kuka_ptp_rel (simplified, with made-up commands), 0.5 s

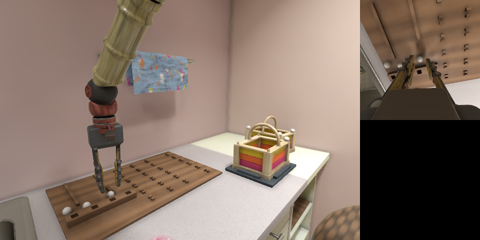R joints -14 32 30 73 0 44 19, 678 160 60, 0 0 -100, -9 -100 0, 35. Torso joints 329. Base. Camera 115 313 351, 78 -60 -18, -61 -79 -1

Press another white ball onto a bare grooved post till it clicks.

PTP_REL {A1 -0.11, A2 2.04, A3 0.68, A4 -0.79, A5 -0.10, A6 -1.77, A7 -0.29}
GRIP(9.5)
